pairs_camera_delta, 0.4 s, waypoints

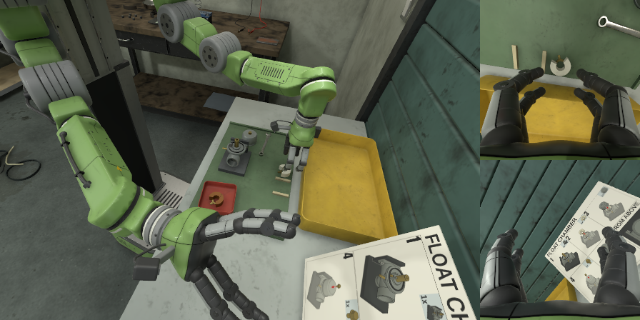R 37 145 278, 90 28 -34, -23 96 18, 126, tips 18 -74 147, 18 74 147, -18 74 147, -18 -74 147. L 165 -2 724, -7 68 73, 10 -72 69, 50, tips 18 33 146, 18 -33 147, -18 -33 147, -18 33 147. Base. Camera 591, 7 -69 -72

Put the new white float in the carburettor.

R: position x=-1 y=+0 z=+0 thumb thumb_x=+0 thumb_y=+0 thumb_z=+0 index index_x=+0 index_y=+0 index_z=+0 middle middle_x=+0 middle_y=+0 middle_z=+0 ring ring_x=+0 ring_y=+0 ring_z=+0 | L: position x=+3 y=+27 z=+36 rotation rx=-0.3 ry=+0.3 rz=-0.2 grip=+1 thumb thumb_x=+0 thumb_y=+0 thumb_z=+0 index index_x=+0 index_y=+0 index_z=+0 middle middle_x=+0 middle_y=+0 middle_z=+0 ring ring_x=+0 ring_y=+0 ring_z=+0 | base forward=+0 left=+0 turn_left=+0.0
